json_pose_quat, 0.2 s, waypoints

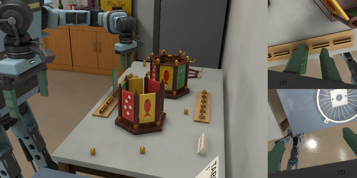R 412 -381 372, 0 0 -100, 0 -100 0, 110. L 430 337 222, 0 1 -100, -43 -90 -1, 30. Base. Camera 838 -898 690, -26 87 -42, 96 29 0
{"right": {"position": [0.412, -0.381, 0.372], "rotation": [0.000, 1.000, 0.000, 0.002], "gripper": 0.110}, "left": {"position": [0.430, 0.337, 0.222], "rotation": [0.006, -0.975, 0.221, -0.001], "gripper": 0.030}, "base": [0.000, 0.000, 0.000]}

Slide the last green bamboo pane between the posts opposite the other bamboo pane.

{"right": {"rotation": [0.000, 1.000, -0.001, 0.002]}, "left": {"position": [0.400, 0.362, 0.214], "rotation": [0.005, -0.915, 0.403, -0.002]}}
